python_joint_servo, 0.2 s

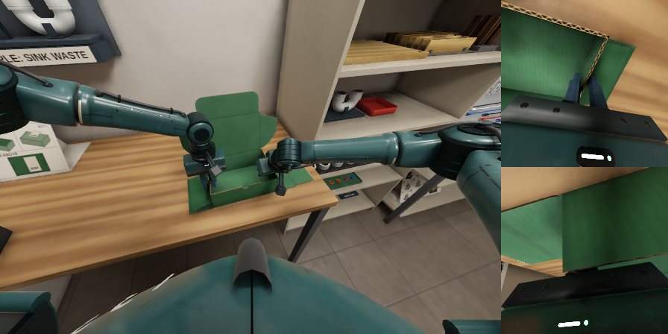R joints 86 29 -106 102 -129 58 -110, 532 -57 20, 52 17 -84, -30 95 1, 3. L joints 107 28 -125 98 103 -65 82, 458 137 35, -2 4 -100, -33 94 4, 18. Torso joints 311. Base. Head 0 45. Camera 109 0 462, 71 0 -71, 1 -100 0
right.servo_j([1.503, 0.512, -1.846, 1.782, -2.257, 1.009, -1.912])
right.gripper.move(0.003)
left.servo_j([1.868, 0.481, -2.177, 1.713, 1.796, -1.129, 1.431])
left.gripper.move(0.018)
torso.move(0.311)
base.move(0.000, 0.000, 0.000)
head.move(0.006, 0.785)

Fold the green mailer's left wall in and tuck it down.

right.servo_j([1.485, 0.507, -1.852, 1.775, -2.281, 0.993, -1.896])
right.gripper.move(0.000)
left.servo_j([1.864, 0.481, -2.176, 1.708, 1.797, -1.127, 1.425])
left.gripper.move(0.000)
